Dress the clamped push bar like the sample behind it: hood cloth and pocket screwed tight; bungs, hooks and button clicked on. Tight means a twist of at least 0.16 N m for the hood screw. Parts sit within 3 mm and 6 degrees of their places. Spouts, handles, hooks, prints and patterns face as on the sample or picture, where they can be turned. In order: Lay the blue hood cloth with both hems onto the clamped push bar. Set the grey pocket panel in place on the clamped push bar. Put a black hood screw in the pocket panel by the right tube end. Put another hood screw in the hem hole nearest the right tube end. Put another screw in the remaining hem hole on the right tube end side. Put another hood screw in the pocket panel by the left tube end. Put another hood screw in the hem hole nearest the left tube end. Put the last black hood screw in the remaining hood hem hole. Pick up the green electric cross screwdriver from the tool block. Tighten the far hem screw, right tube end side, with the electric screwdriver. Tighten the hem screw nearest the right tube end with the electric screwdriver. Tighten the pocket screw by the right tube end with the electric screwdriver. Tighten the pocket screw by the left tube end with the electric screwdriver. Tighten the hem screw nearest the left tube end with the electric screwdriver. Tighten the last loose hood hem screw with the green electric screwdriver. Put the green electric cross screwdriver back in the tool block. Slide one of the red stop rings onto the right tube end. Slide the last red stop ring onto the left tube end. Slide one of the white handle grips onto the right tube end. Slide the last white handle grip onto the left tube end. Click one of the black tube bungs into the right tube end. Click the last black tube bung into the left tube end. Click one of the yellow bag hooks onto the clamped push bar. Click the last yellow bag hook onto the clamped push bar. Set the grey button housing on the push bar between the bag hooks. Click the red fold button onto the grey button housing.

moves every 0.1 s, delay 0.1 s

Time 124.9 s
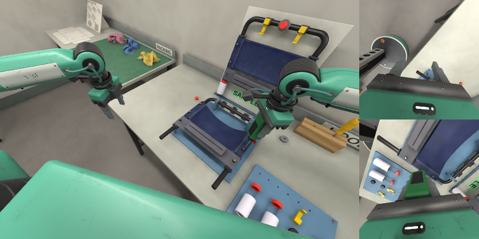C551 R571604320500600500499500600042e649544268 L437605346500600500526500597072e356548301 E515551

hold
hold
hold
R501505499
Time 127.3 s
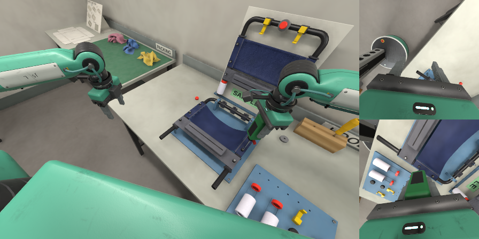C551 R571605320500600500499500600042e649544268 L437605346500600500526500597072e356548301 E515551

hold
hold
hold
hold
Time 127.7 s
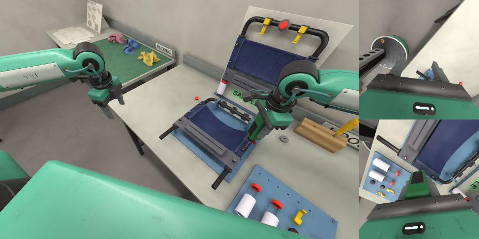C551 R571605320500600500499500600042e649544268 L437605346500600500526500597072e356548301 E515551

hold
hold
hold
hold
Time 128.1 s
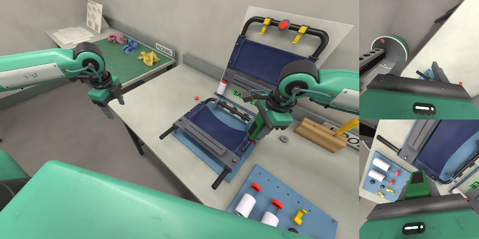C551 R571605320500600500498500600042e649544268 L437605346500600500526500597072e356548301 E515551

hold
R501504498
hold
hold
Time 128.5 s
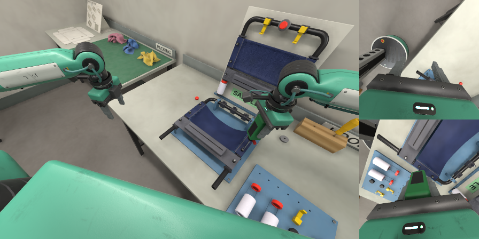C551 R571605320500600500497500600042e649544268 L437605346500600500526500597072e356548300 E515551

R501504499
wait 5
R501498499500501500500
R499491497500500500500
R491484488
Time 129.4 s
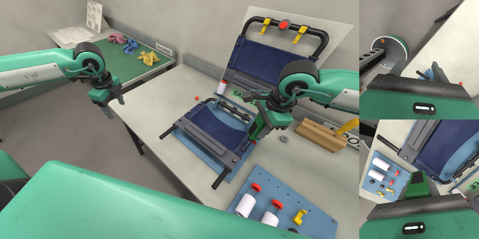C551 R571605320500600500498500600042e649544268 L437605345500600500526500597072e356548300 E515551

R482477478500501500500
R479481474500501500500
R480488476e493490507
R485493482e495490505
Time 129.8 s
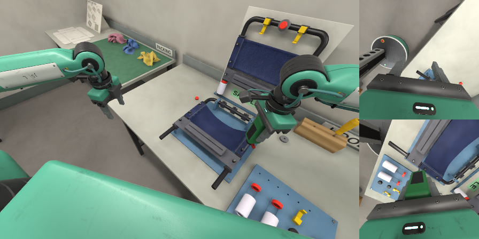C551 R563597310501600500499500600042e647539270 L437604345500600500526500597072e356548300 E515551

R490496487e496494504
R494498492500501500500e498500504
R497500495e499502503
R499501497e500501501
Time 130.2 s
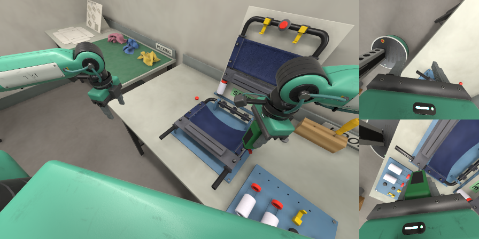C551 R560597306501600500500500600042e646538271 L437605345500600500526500597072e356548300 E515551

R500501498
hold
R501499499
hold
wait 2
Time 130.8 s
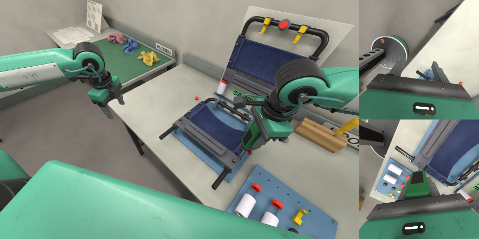C551 R560598306501600500500500600042e646538271 L437605345500600500526500597072e356548300 E515551

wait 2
R498506499
R496513499
R496513498500499501500
R498509498
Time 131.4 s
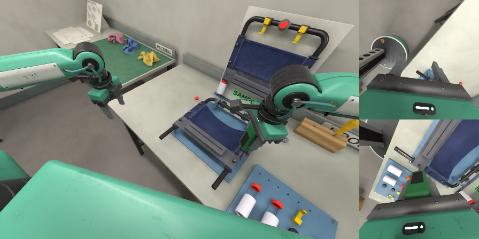C551 R558602306501600500500500600042e645540273 L437605345500600500526500597072e356548300 E515551

R500508498
R500507499
R500505499500500500500
R500505499
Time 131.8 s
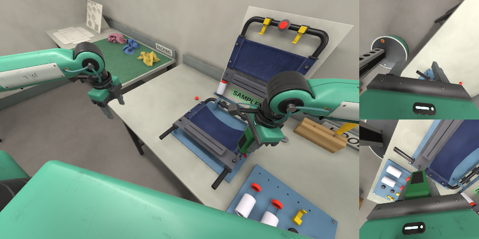C551 R558604307501600500499500600042e645542274 L437605346500600500526500597072e356548301 E515551

hold
hold
hold
hold
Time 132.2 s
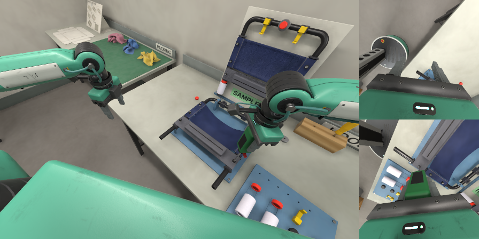C551 R558604307501600500499500600042e645542274 L437605346500600500526500597072e356548301 E515551

hold
hold
hold
hold
